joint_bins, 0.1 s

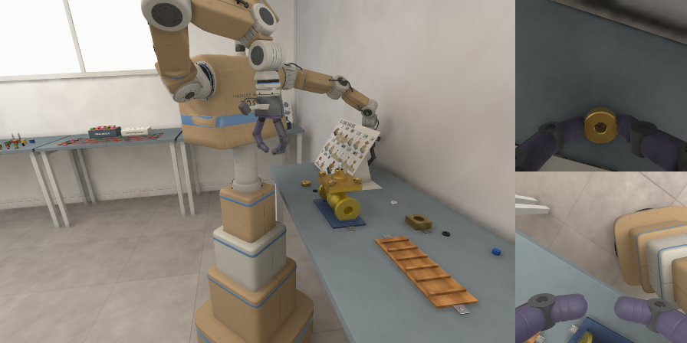R joints 131 35 -116 124 -71 27 8, 326 -246 317, 0 0 -100, -97 23 0, 18, tips 0 -18 131, 0 17 131. L joints 72 63 -122 44 -47 25 -121, 299 665 33, 1 1 -100, 91 -42 0, 20, tips 0 18 145, 0 -18 145. Torso joints 640. Base. Camera 724 -771 504, -61 72 -34, 77 63 -5

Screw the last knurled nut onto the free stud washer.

128 128 128 128 128 128 128 37 128 128 128 128 128 128 147 147 134 162 117 99 131 10 128 128 128 128 128 128 128 128 128 128
